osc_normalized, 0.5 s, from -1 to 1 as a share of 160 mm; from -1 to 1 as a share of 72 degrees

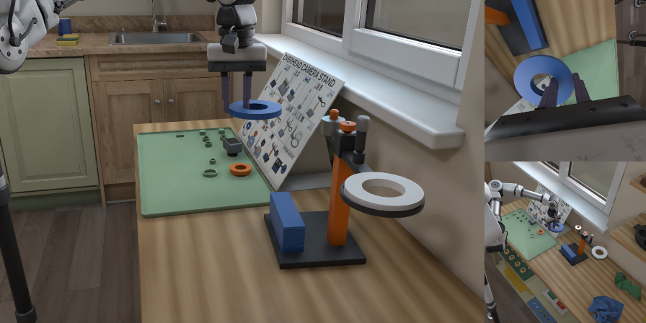R 662 94 241, 0 -2 -100, -100 -6 0, 29. Base. Camera 630 -788 492, 5 92 -39, 100 -5 1

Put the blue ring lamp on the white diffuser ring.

[0.198, -0.625, 0.299, -0.020, 0.000, 0.000, 0.99, 0.000, 0.000, 0.000]
